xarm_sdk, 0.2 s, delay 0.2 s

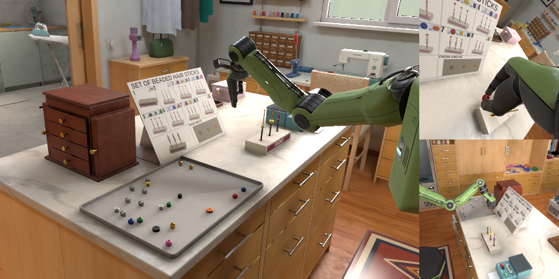R 536 -585 202, -9 -3 -100, 33 -94 0, 3, tips 15 35 124, 16 60 125, 7 45 64, -11 42 57. Base. Camera 327 676 551, 21 -91 -36, -97 -24 4
arm.set_servo_cartesian([536.1, -584.6, 201.9, -179.8, 5.3, 19.1])
arm.set_gripper_position(24)
arm.move_thumb(15.5, 34.7, 123.6)
arm.move_index(16.0, 60.1, 124.7)
arm.move_middle(6.8, 44.8, 64.2)
arm.move_ring(-10.7, 42.3, 57.4)
base.move(0.0, 0.0, 0.0)

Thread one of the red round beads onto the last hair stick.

arm.set_servo_cartesian([536.0, -584.5, 202.0, -179.9, 5.3, 19.1])
arm.set_gripper_position(0)
arm.move_thumb(16.3, 40.2, 122.0)
arm.move_index(16.6, 55.3, 123.3)
arm.move_middle(6.8, 44.9, 64.3)
arm.move_ring(-10.7, 42.4, 57.4)
base.move(0.0, 0.0, -9.4)
